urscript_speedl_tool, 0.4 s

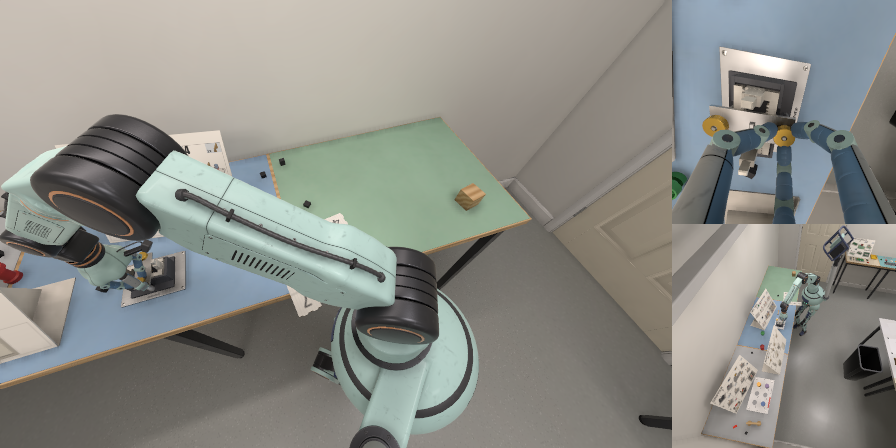R -516 632 230, 0 100 0, -4 0 -100, 19, tips 0 -17 147, 15 9 146, -15 9 146. Base. Head -63 57. Camera 708, 0 84 54, 100 0 0

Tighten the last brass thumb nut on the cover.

speedl(in_tool([0.000, -0.001, 0.001, 0.00, 0.00, 1.85]), a=5)
rq_move(247)
set_thumb([0.000, 0.000, -0.001])
set_index([-0.004, -0.004, -0.003])
set_middle([0.003, -0.003, -0.003])
set_base([0.000, 0.000, 0.000])
set_head([0.00, 0.00])
